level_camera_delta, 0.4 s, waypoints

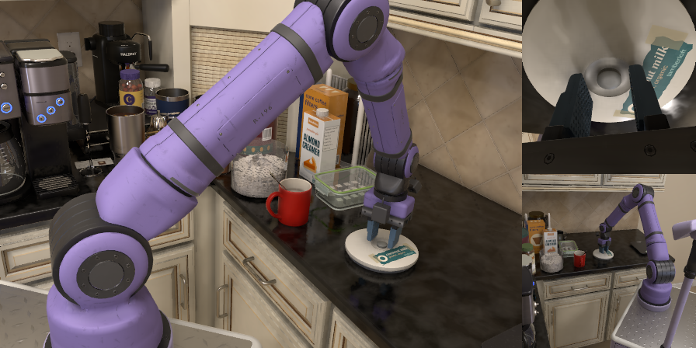R 294 594 968, 0 100 -1, 81 0 -58, 38. Camera 641, 2 42 91, 100 -4 0

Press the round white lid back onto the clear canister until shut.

R500510500
